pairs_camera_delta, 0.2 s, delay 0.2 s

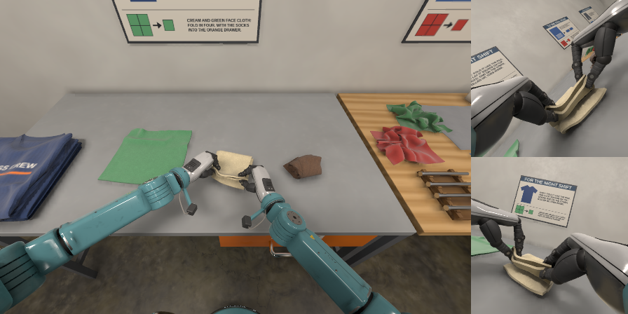R 23 64 650, -52 1 86, 12 -99 9, 1, tips 15 35 125, 22 50 126, 4 53 128. L -66 37 671, 35 18 92, -47 88 1, 0, tips 12 -37 126, 22 -50 126, 4 -52 127. Base. Head 0 49. Camera 1398, 0 -66 -75

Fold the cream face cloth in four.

R: position x=+0 y=+9 z=+5 rotation rx=+1.8 ry=+0.1 rz=-0.7 grip=-1 thumb thumb_x=+6 thumb_y=+42 thumb_z=-23 index index_x=-4 index_y=-28 index_z=-16 middle middle_x=+2 middle_y=-19 middle_z=-11 | L: position x=-2 y=+9 z=+5 rotation rx=+1.9 ry=+0.6 rz=-0.5 thumb thumb_x=+9 thumb_y=-45 thumb_z=-24 index index_x=-4 index_y=+28 index_z=-16 middle middle_x=+1 middle_y=+17 middle_z=-9 | base forward=+0 left=+0 turn_left=+0.0
